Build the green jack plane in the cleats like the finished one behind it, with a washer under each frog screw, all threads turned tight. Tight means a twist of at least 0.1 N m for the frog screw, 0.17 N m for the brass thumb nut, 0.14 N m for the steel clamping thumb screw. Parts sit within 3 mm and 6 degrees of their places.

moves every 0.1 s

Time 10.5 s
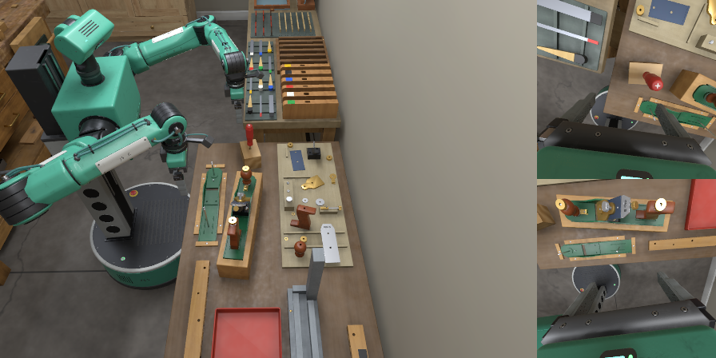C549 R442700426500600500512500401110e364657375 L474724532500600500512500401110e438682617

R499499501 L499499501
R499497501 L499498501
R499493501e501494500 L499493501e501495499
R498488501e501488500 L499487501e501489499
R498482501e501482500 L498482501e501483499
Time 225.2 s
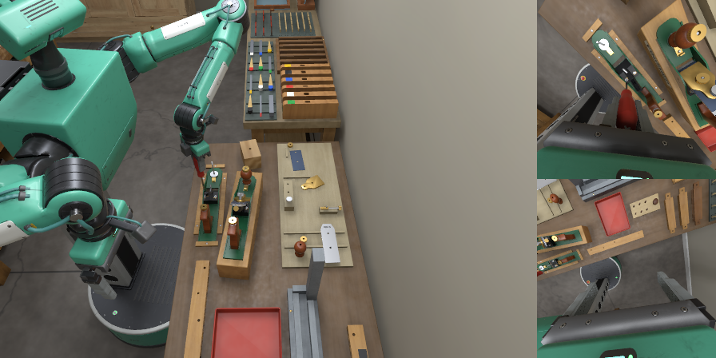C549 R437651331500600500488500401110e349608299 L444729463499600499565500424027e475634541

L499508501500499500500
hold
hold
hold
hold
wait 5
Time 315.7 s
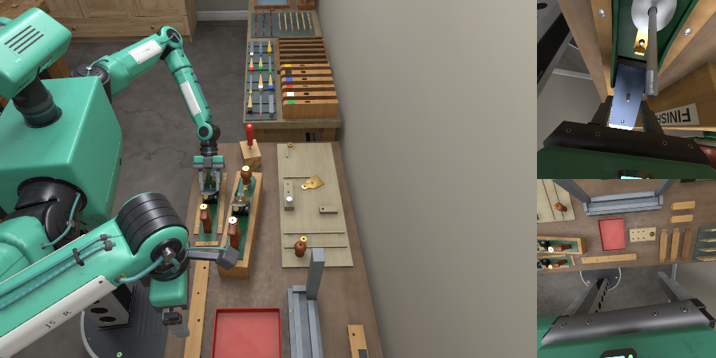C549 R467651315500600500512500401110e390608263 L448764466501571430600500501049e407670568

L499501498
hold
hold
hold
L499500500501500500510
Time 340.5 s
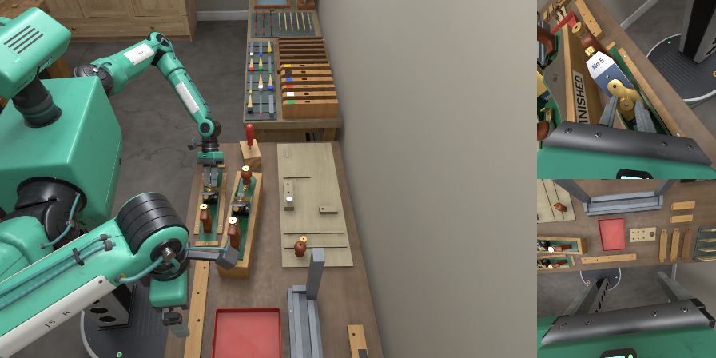C549 R467651315500600500512500401110e390608264 L448764471500571430424546547032e396677570

L499499499500461538500
L499499499500460540500
L499499500500460540500e507494499
L499499500500459540500
L499500500500459540500
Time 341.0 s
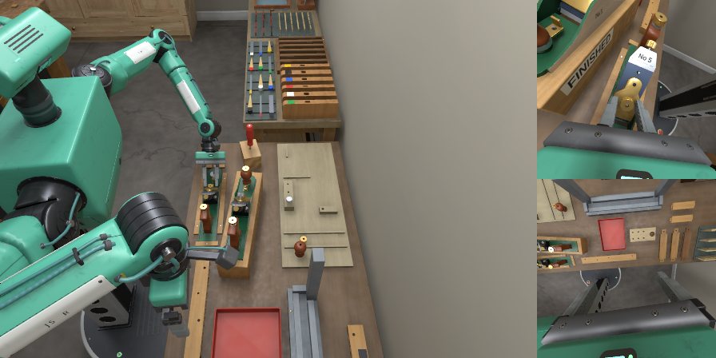C549 R467651315500600500512500401110e389608264 L448764471501571430406477476032e399674570

L499500500500463537500
L500499500500477523500
L499499500500495506487
L499499500500516485500e501500500
L500500501500532468500
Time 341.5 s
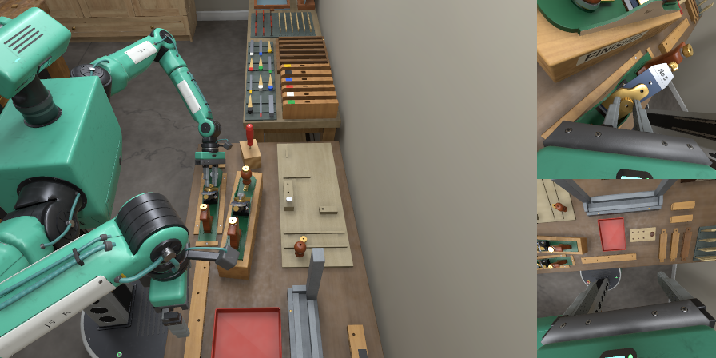C549 R467651315500600500512500401110e389608263 L448764471500571430423455454024e400673570

L500500501500539461500
L500500501500540460500
L500500501500541459500e497504500
L500500501500541459500
L501500501500540460500
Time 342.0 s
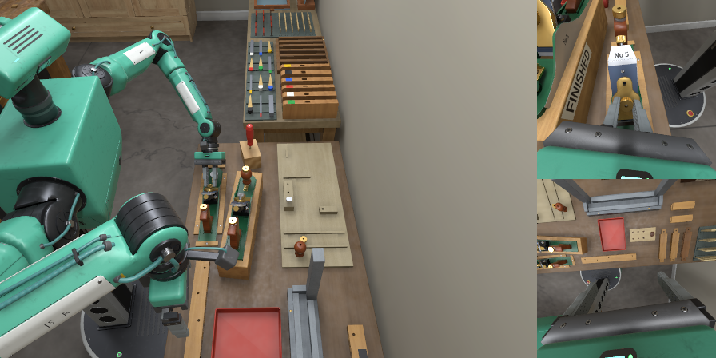C549 R467651315500600500512500401110e390608264 L447764471500571430406524525024e397676570

L501500501500537463500
L501500501500524476500
L501500501500506493510
L502500501500484514508e504496500
L501500500501468531500
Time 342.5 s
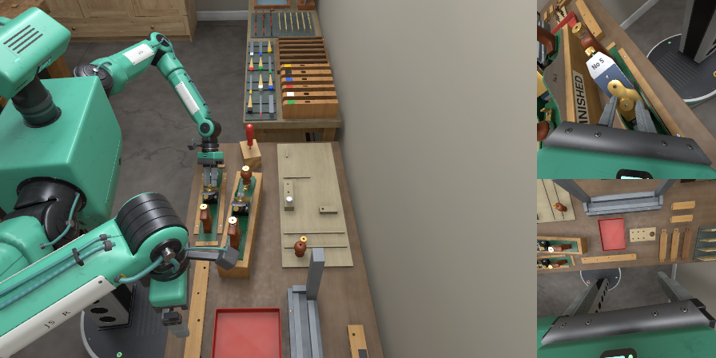C549 R467651315500600500512500401110e390608264 L448764471500571430425546546032e396677570

L499499499500461539500
L499499500500460540500
L499499501500460539500e505494500
L499499500500460540500
L499499500500460540500
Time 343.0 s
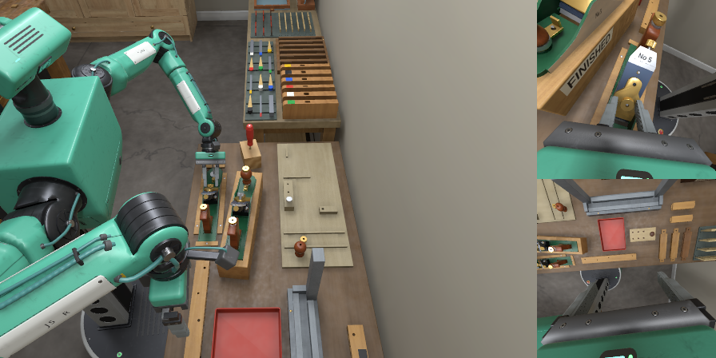C549 R467651315500600500512500401110e389608264 L448764471500571430405477477032e399674570

L499500500501462537500
L499499500500476523500
L499499500500494506487
L499499500500516485500e501500500
L499500500500532469500
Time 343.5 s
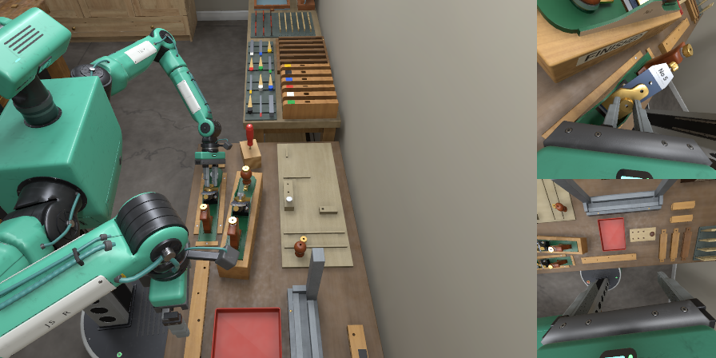C549 R467651315500600500512500401110e389608264 L448764471500571430423455454024e400673570

L500500500500539461500
L500501501500540459500
L500501501500540460500e498505499
L501501501500541460500
L501501501500540460500
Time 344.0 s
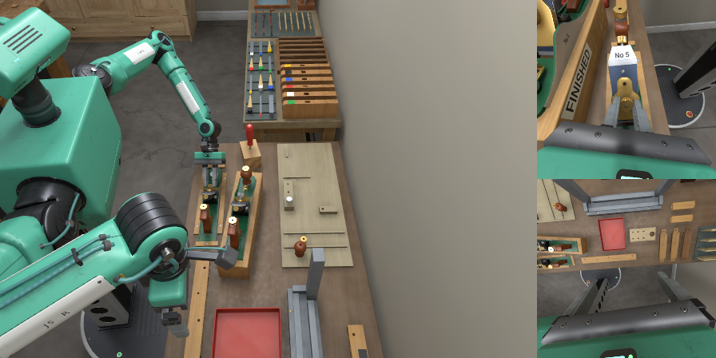C549 R467651315500600500512500401110e390608264 L447764471499571430406523525024e397676570

L501501501500537462500
L502500500501523475500
L502500500
L502500500500501498500
hold
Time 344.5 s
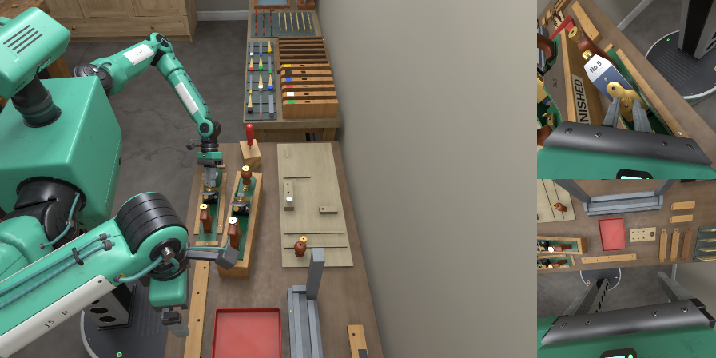C549 R467651315500600500512500401110e390608264 L447764471500571430434553554024e395678570

L502500500500500499500
hold
hold
L499499500500500500500
hold
hold
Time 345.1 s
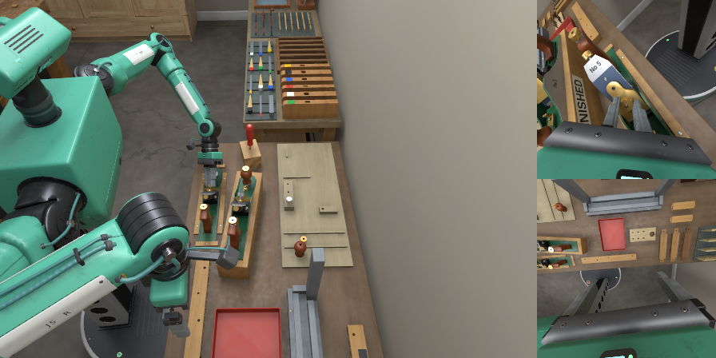C549 R467651315500600500512500401110e390608264 L447764471499571430435553554024e395678570

hold
L499499500
hold
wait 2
L499499500500497502510
L500500500500483516508
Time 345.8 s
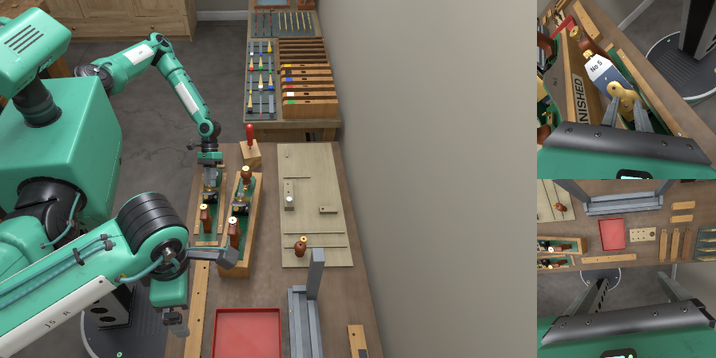C549 R467651315500600500512500401110e389608264 L447764471500571430430550551034e395678570

L501500501500468531500
L501500501500461538500
L500499500500460540500e508494499
L499499500500460540500
L500499500501460539500
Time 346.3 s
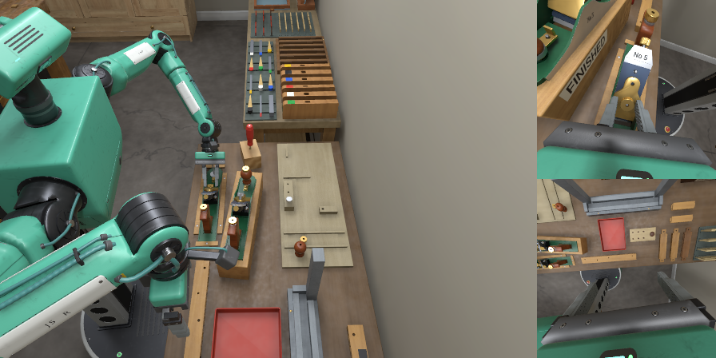C549 R467651315500600500512500401110e389608264 L448764471500571430402485484032e397676570

L499500500500460540500
L499499500500462538500
L499499500500476523500
L499499500500494505487
L499500500500516485500e502501499
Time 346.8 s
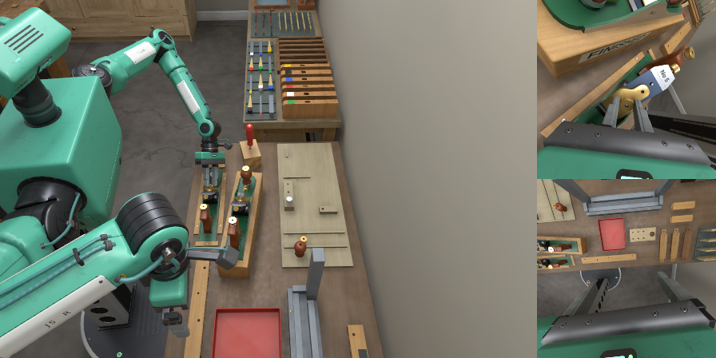C549 R467651315500600500512500401110e389608263 L448764471500571430429451450024e398674570

L499500500500532469500
L500500500500539461500
L500500500500541459500
L500500500500541459500e498504500
L500500500500541460500
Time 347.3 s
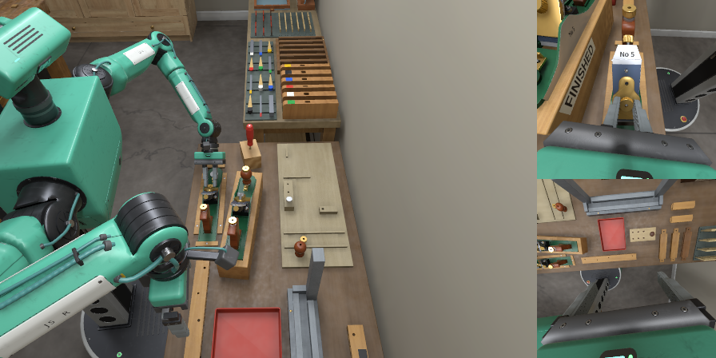C549 R467651315500600500512500401110e390608264 L448764471500571430403517517024e397677570

L501500500500540460500
L501500500500538462500
L501500500500524476500
L501500500500505494510
L501500500500484514508e504497499
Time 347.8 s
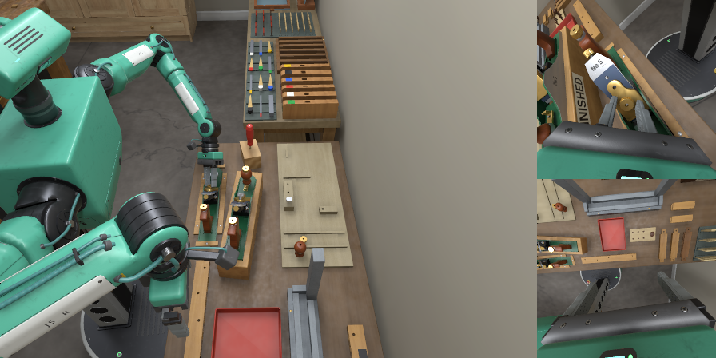C549 R467651315500600500512500401110e390608264 L448764471500571430429550551034e395679570

L500499500500468531500
L499499500500462538500
L499499500500460539500
L499499500500460540500e506495500
L499499500500460540500
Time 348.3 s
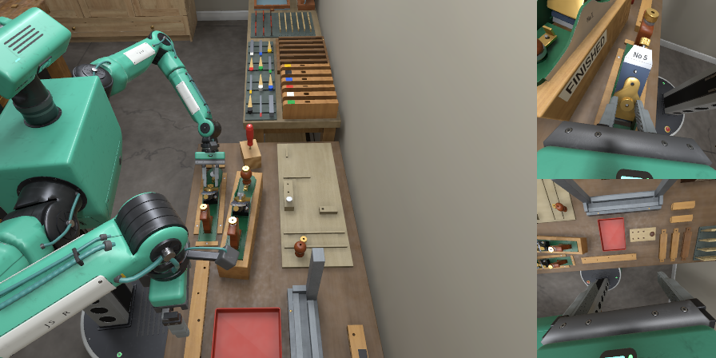C549 R467651315500600500512500401110e389608263 L448764471500571430403484484032e397676570

L500500500500460540500
L499500500500462537500e505494500
L499499500500476523500
L499499500500495505487
L499500500500516485500
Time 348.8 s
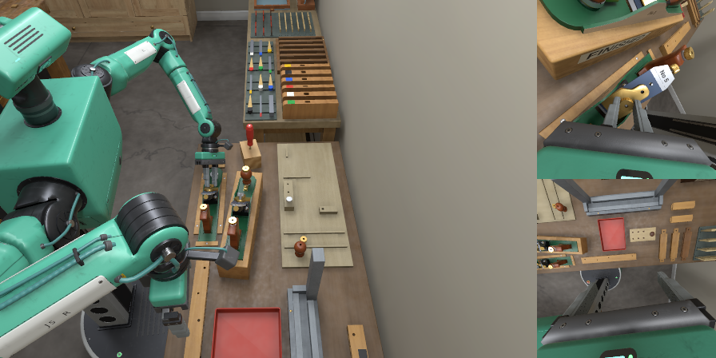C549 R467651315500600500512500401110e389608263 L448764471500571430428451450024e399674570

L500500501500532469500
L500500501500539461500
L500500501500540459500e498504499
L500500501500541459500
L501500501500541459500
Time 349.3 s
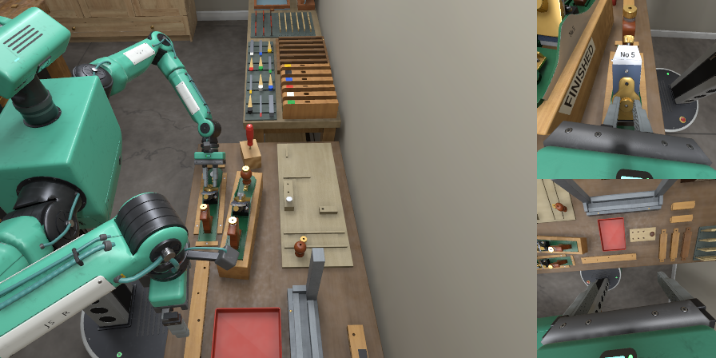C549 R467651315500600500512500401110e390608264 L447764471500571430403516517024e397677570

L501500501500541459500
L501500500500538461500
L501500500500523476500
L501500500500506493510e503498500
L501500500500485514508
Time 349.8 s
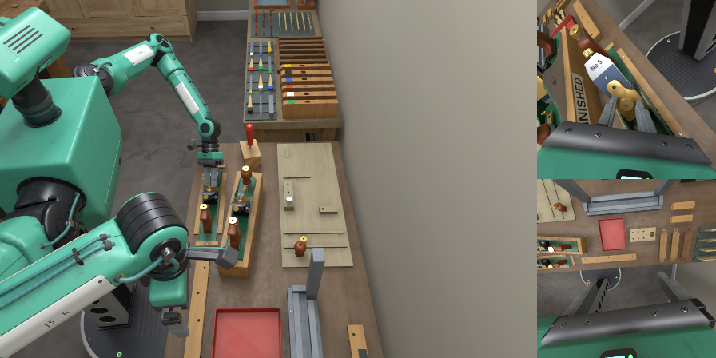C549 R467651315500600500512500401110e390608264 L448764471500571430430550551034e395678570

L500499500500468531500
L499499500500461538500
L499499500500460540500
L499499500500460540500e506494500
L499499500500459540500
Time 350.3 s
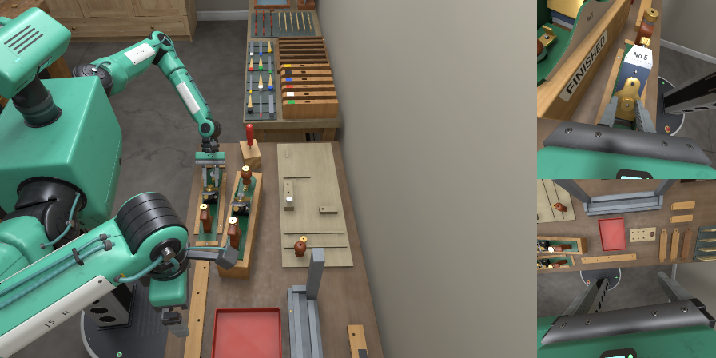C549 R467651315500600500512500401110e389608264 L448764471500571430402485484032e397676570

L500499500501459540500
L499500500500463537500
L499500500500477523500
L499499500500494506487
L499499500500515485500e502500499
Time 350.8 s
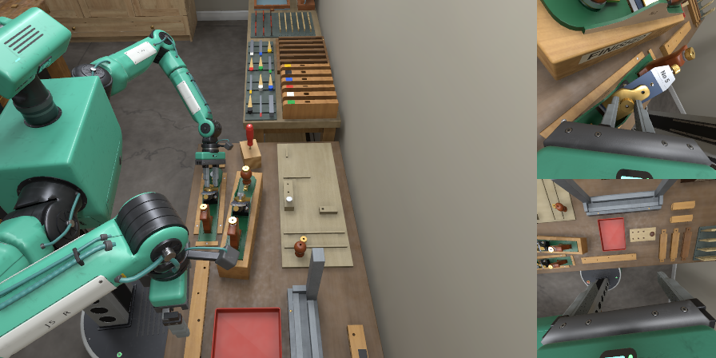C549 R467651315500600500512500401110e389608263 L448764471500571430429451450024e399675570

L499499500500532468500
L500500501500539461500
L500500501500541460500
L500501501500541459500e499504499
L501501501500541459500
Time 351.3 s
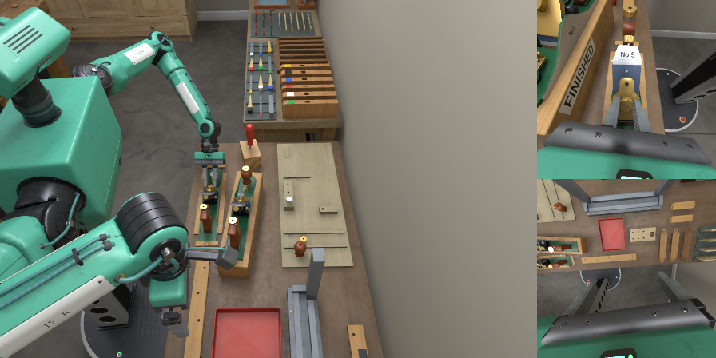C549 R467651315500600500512500401110e390608264 L447764471500571430403516517024e397677570

L501500501500541459500
L502500501500538462500
L502500501500524475500
L502500500500508490500
hold
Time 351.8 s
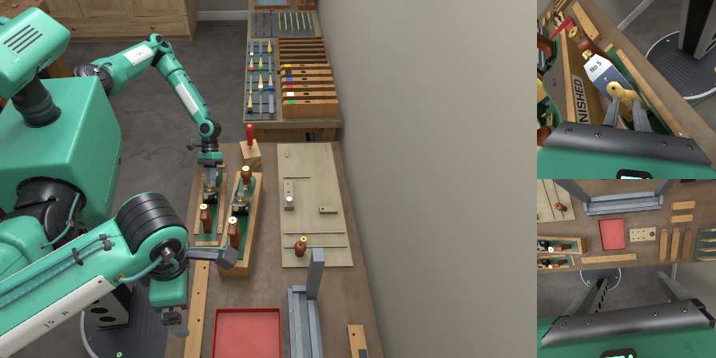C549 R467651315500600500512500401110e390608264 L447764471499571430434553554024e395679570

hold
L502499501500483515510
L501499501501466532508e506495499
L501499501501460539500
L499499500500460539500
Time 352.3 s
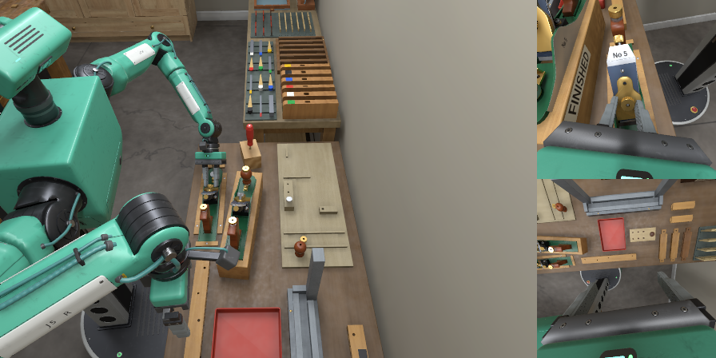C549 R467651315500600500512500401110e390608264 L448764471500572430402514514032e397677570

L498500500500459540500
L499499500500459540500e506494500
L500499500500459540500
L500499500500463537500
L499500500500477523500
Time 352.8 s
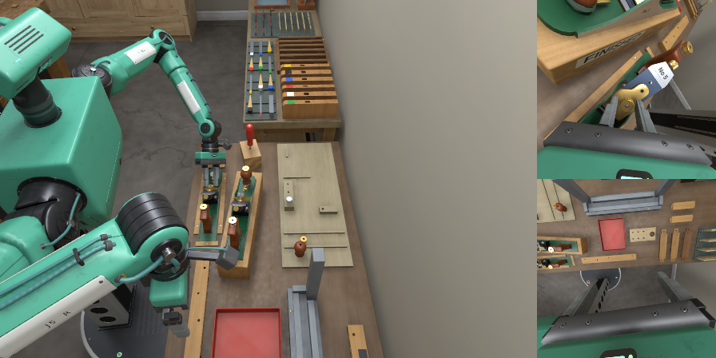C549 R467651315500600500512500401110e389608264 L448764471500571430430450449032e399675570

L499500500500494505487
L498499500500515485500
L499499500500532469500e498503500
L500500501500540461500
L500500501500540460500
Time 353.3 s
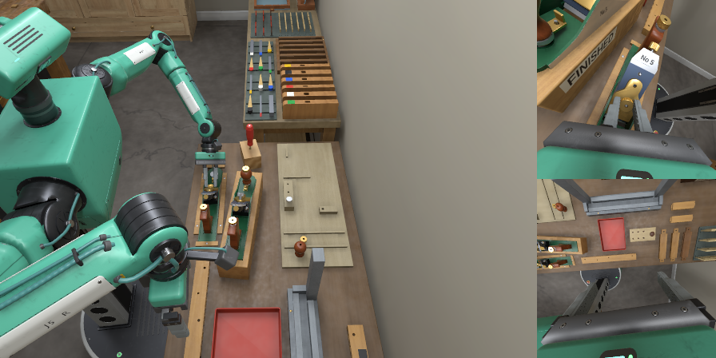C549 R467651315500600500512500401110e389608263 L448764471500571430402487487024e398676570

L500500501500541459500e497504500
L501500501500541459500
L501500501500541460500
L501500501500537463500
L502500501500523476500
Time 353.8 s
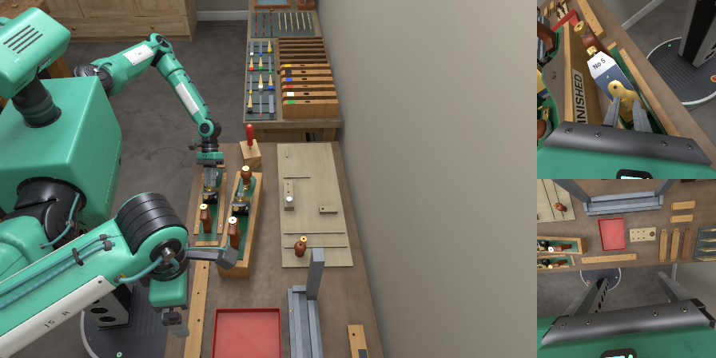C549 R467651315500600500512500401110e390608264 L447764471499571430431550552024e395679570

L502500501500505493510
L502500501500485514508e504496500
L501500500500468531500
L500499499501461538500
L498499499500460539500
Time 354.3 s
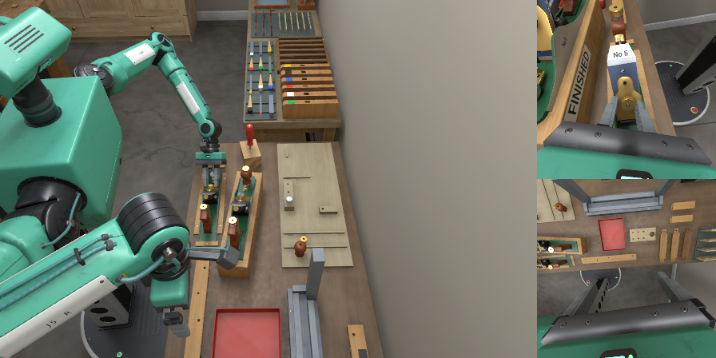C549 R467651315500600500512500401110e390608263 L448764471500571430402514514032e397677570

L498499500500460540500
L499499501500460540500e506494500
L500499500500460539500
L500499500500462537500
L499499500500477523500
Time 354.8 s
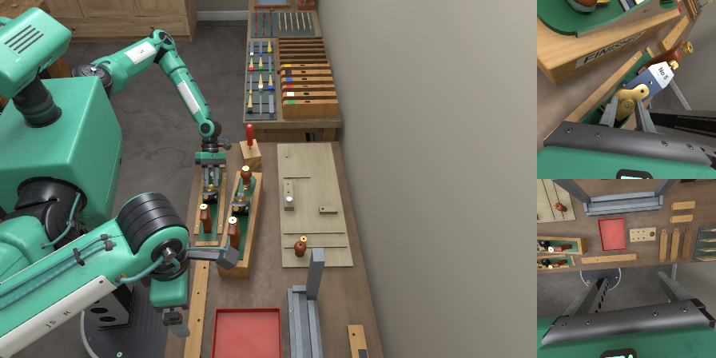C549 R467651315500600500512500401110e389608264 L448764471500571430430450449032e398675570

L499499500500495505487
L499500500500515485500
L499500500500532469500e499503500
L500500501500539461500
L500501501500541459500
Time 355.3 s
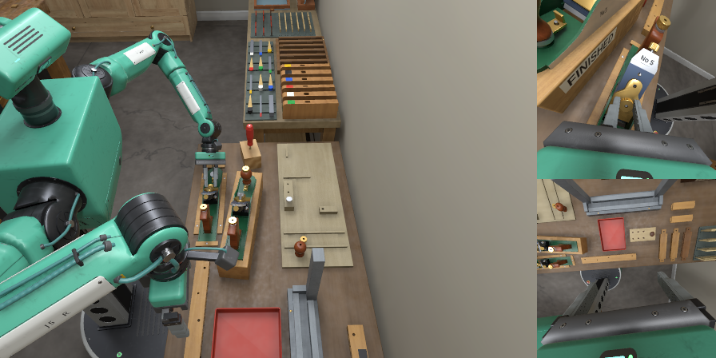C549 R467651315500600500512500401110e389608264 L448764471500571430402486486024e398676570

L500501501500540459500
L501501501500541459500e498503500
L501501501501541459500
L502501501501538461500
L502500501500524475500
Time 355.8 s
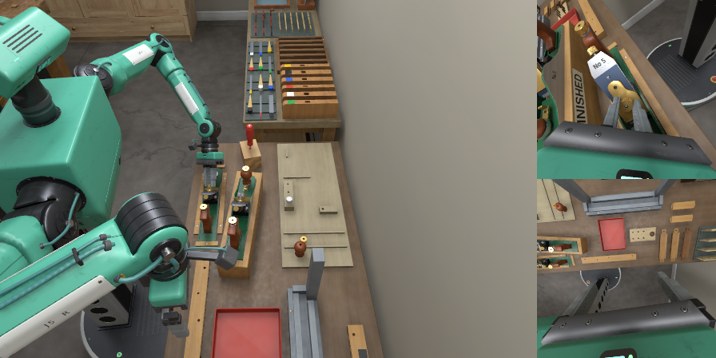C549 R467651315500600500512500401110e390608264 L447764471500571430431550552024e395678570

L502500501500506492510
L503500501500485514508
L500500500500469531500e506495500
L499499499501461538500
L499499499501460539500
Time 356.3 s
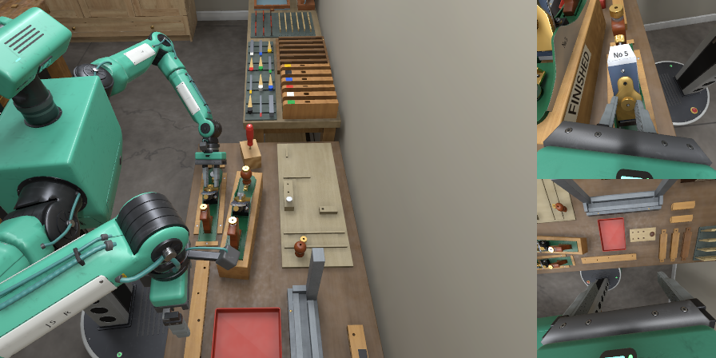C549 R467651315500600500512500401110e389608264 L448764471500572430402514514032e397677570

L499499500500460539500
L499499501500459540500
L499500500500460540500e508494499
L499500500500463537500
L500499500500476523500
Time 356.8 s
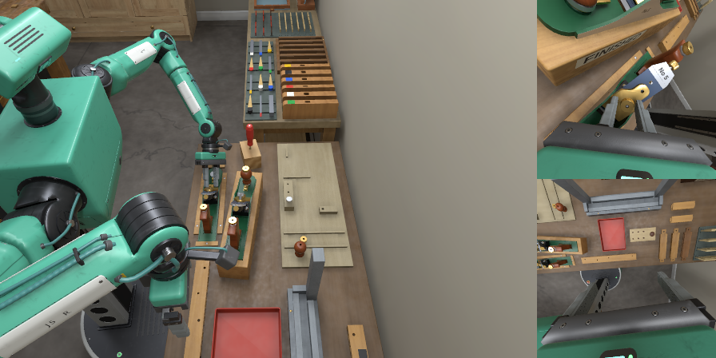C549 R467651315500600500512500401110e389608263 L448764471500572430430450449032e399675570

L499499500500494505487
L499499500500516485500
L499500501500532468500
L500500501500539461500e496505500
L500501501500541459500
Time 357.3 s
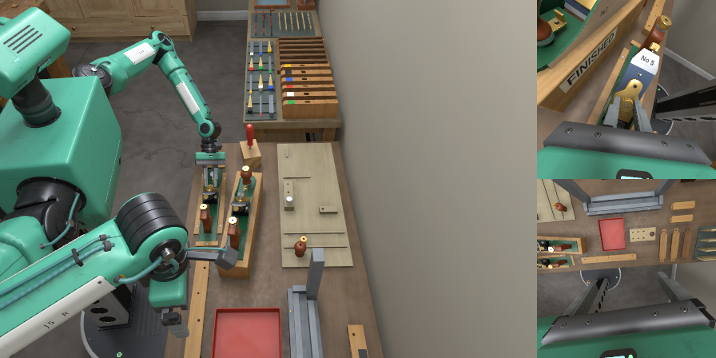C549 R467651315500600500512500401110e390608263 L448764470500571430402487487024e398676570

L501500501500541459500
L501501501500541459500e498504500
L502501501500541459500
L502500501500537462500
L502500501500523476500
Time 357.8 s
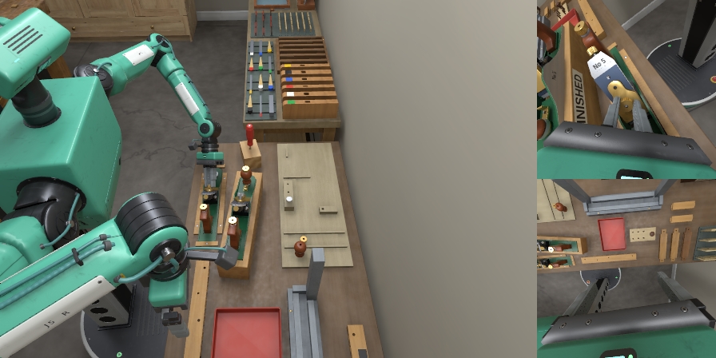C549 R467651315500600500512500401110e390608264 L447764471499571430431550552024e395679570

L503500501501509490500
hold
hold
L500500500500500500500
hold
hold
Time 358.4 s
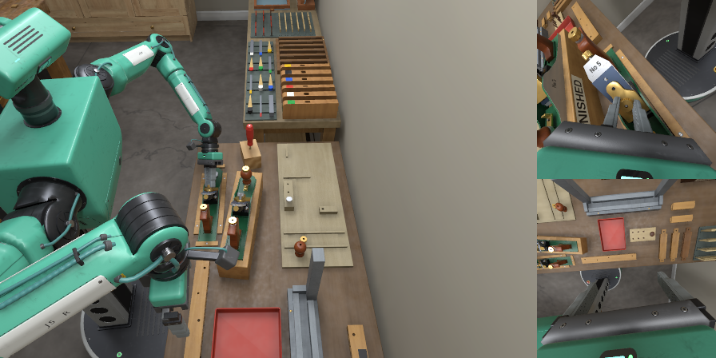C549 R467651315500600500512500401110e390608264 L447764471499571430434552554024e395679570

hold
L499499500
hold
hold
hold
L499499500500497502510
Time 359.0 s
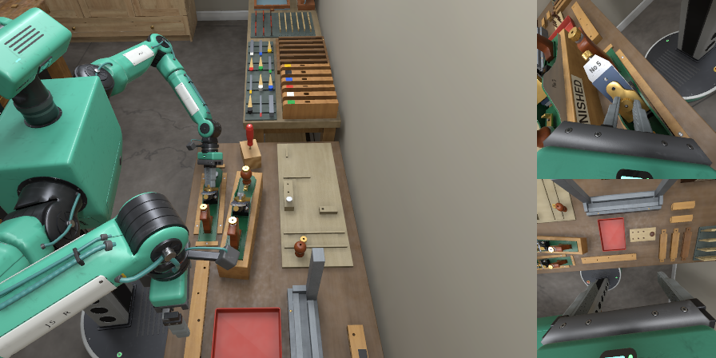C549 R467651315500600500512500401110e389608264 L447764471499571430434552554024e395679570

L501500500500483515508
L502500500500468530500
L502499500500461538500
L500499500500460540500e506495500
L499500500500460540500
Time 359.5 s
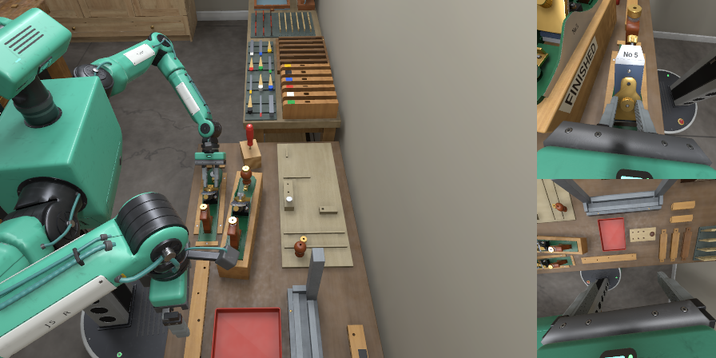C549 R467651315500600500512500401110e389608264 L448764471500571430400499499032e396678570

L499499500501460539500
L499499500501460540500
L499500500500462538500e506494500
L499500501500476523500
L499499501500494505487
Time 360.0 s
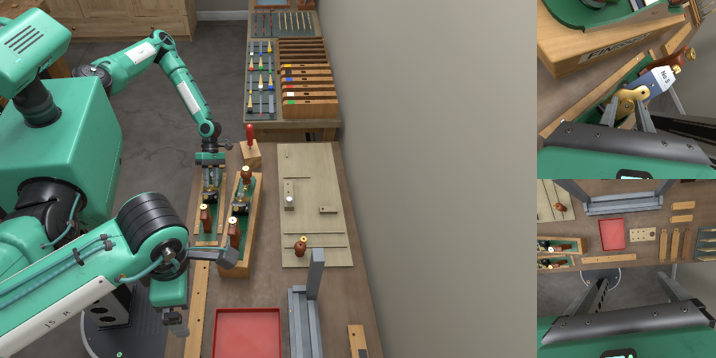C549 R467651315500600500512500401110e389608264 L448764471500572430433448447032e399675570

L499499500500516484500
L499500500500532468500
L500500500500539462500
L500500500500541460500e498504500
L500500500500541460500
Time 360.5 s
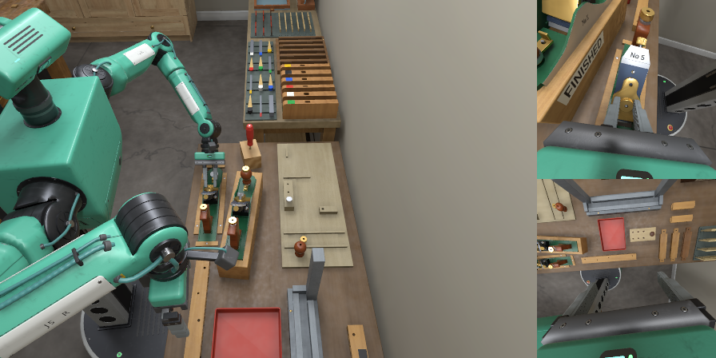C549 R467651315500600500512500401110e389608264 L448764470500571430400502503024e397677570

L501500501500540460500
L501500501500540460500
L502500501500537462500e499503499
L502500500500524475500
L502500500500506493510
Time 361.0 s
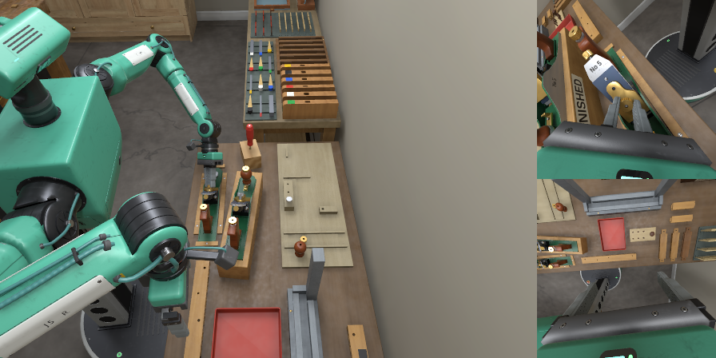C549 R467651315500600500512500401110e390608264 L447764471500571430434552554025e395679570

L502500500500484514508
L500500500500468531500
L499499500500461539500
L499499500500460539500e507493500
L499499500500459540500
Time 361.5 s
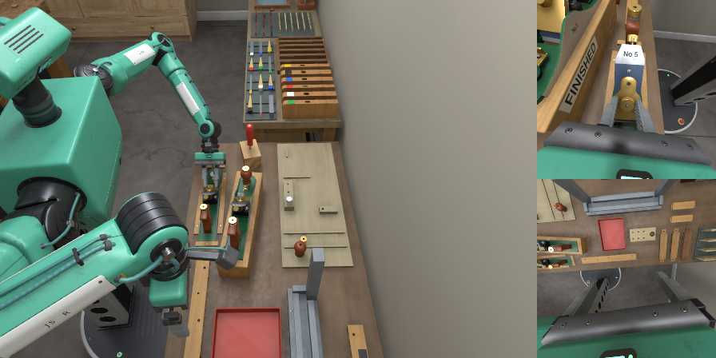C549 R467651315500600500512500401110e389608264 L448764471500571430400499499032e397677570

L500499500500460539500
L499500500500460540500
L499499500500463537500
L499499500500477523500
L499499500500494506487
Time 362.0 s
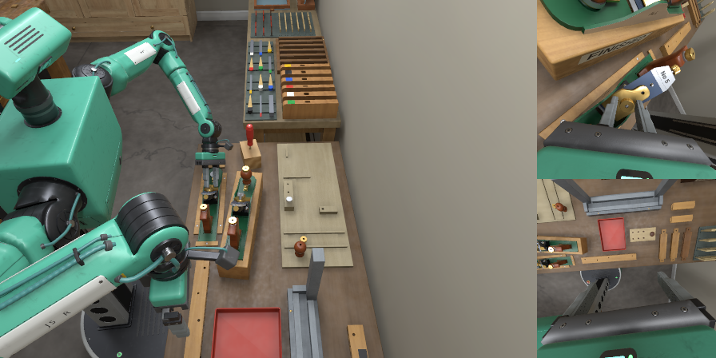C549 R467651315500600500512500401110e389608264 L448764471500571430433448447031e398676570

L499500500500516485500
L500500500500532468500e499503500
L500500501500539461500
L500500501500540460500
L501501501500541458500
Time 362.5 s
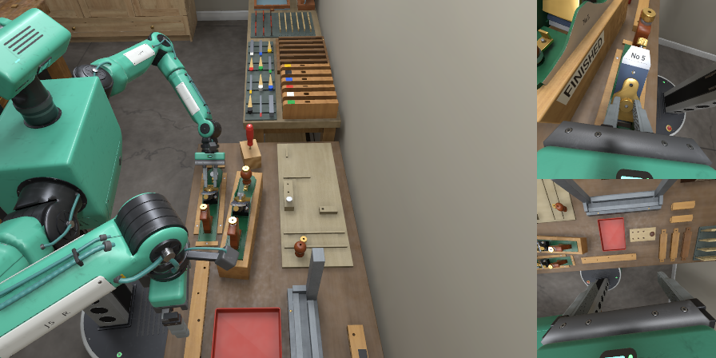C549 R467651315500600500512500401110e389608264 L448764470500571430400501501024e397677570

L501501501500541458500e499503499
L502500501500541459500
L502500500500538462500
L502500500500523475500
L502500500500506492510
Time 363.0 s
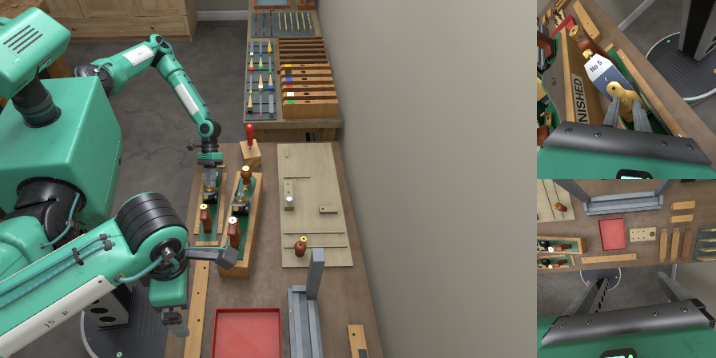C549 R467651315500600500512500401110e390608264 L447764470500571430433552553024e395679570

L502500500500485514508
L501499500500468531500
L499499500501461538500e505495500
L498499500501460539500
L499499500500460539500
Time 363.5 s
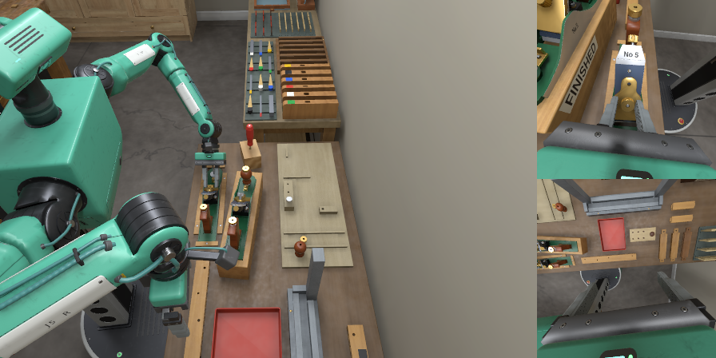C549 R467651315500600500512500401110e389608264 L448764470500572430400499499032e397678570

L499499500500460539500e505495500
L500500500500460540500
L500499500500462537500
L499499500500476523500
L499499500500494506487
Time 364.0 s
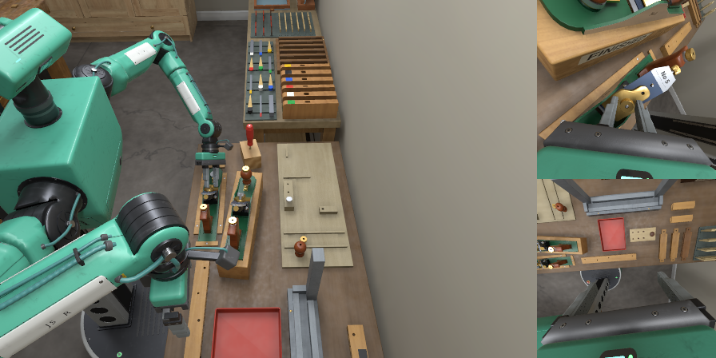C549 R467651315500600500512500401110e389608264 L448764470500572430433449447032e398676570

L499500500500516485500e502501499
L499500500500532468500
L500500501500539461500
L500501501500541460500
L501501501500541459500e498504500
